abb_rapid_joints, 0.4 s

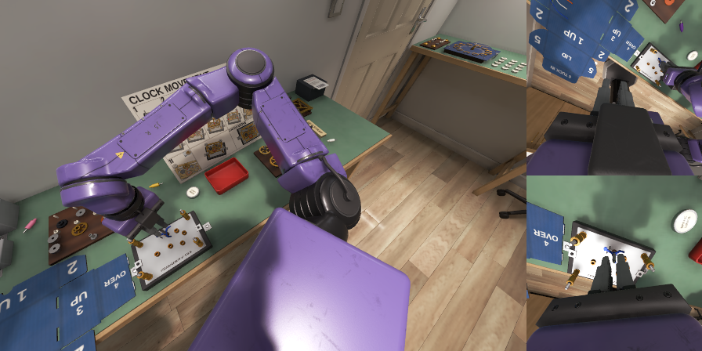R joints 117 31 72 115 82 93 43, 405 -57 81, 0 0 -100, 12 -99 0, 14. L joints 157 36 58 99 2 -121 92, 406 156 316, 0 1 -100, 0 -100 -1, 18. Torso joints 673. Base. Head -59 54. Camera 88 -63 529, 30 -50 -81, -86 -52 0
T_ROB_R: MoveAbsJ [116.9,31.4,72.2,114.8,81.6,93.5,43.0], vmax, fine, tool0;
T_ROB_R: g_MoveTo 13.5;
T_ROB_L: MoveAbsJ [156.6,36.3,57.8,99.3,1.9,-120.5,91.8], vmax, fine, tool0;
T_ROB_L: g_MoveTo 18.1;
Set_torso [673.0];
Set_base [0.0,0.0,0.0];
Set_head [-58.9,53.9];

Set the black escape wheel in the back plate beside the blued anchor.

T_ROB_R: MoveAbsJ [122.1,38.5,72.2,118.3,83.3,98.0,37.4], vmax, fine, tool0;
T_ROB_L: MoveAbsJ [156.6,36.3,57.8,99.2,1.9,-120.5,91.9], vmax, fine, tool0;
Set_head [-58.8,53.9];
